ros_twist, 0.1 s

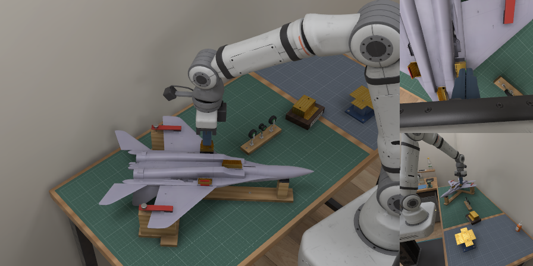R 445 271 146, 0 -1 -100, 79 -61 0, 0. Camera -315 817 1131, 57 -40 -72, -57 -82 0

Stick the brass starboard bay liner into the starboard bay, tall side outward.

twist: {linear: {x: 0.002, y: 0.008, z: 0.003}, angular: {x: -0.01, y: 0.01, z: 0.04}}
gripper: {position: 0.000}
